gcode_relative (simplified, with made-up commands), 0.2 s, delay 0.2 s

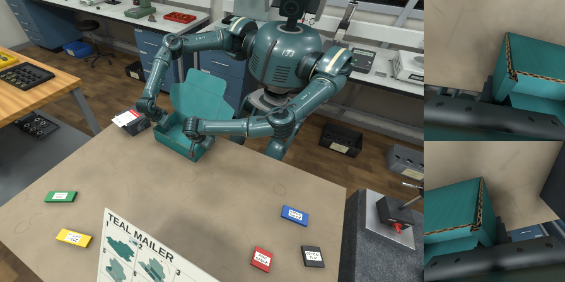R 476 -278 26, -43 -8 -90, 18 -98 0, 9. L 431 -52 31, -43 -8 -90, 17 -98 0, 9. Base. Camera 857 372 719, -50 -46 -74, -70 72 3

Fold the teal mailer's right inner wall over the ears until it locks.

T1 G91 G1 X0.0 Y0.0 Z0.0 A0.0 B0.0 C0.0 S0.0
T2 G91 G1 X0.0 Y0.0 Z0.0 A0.0 B0.0 C0.0 S4.3
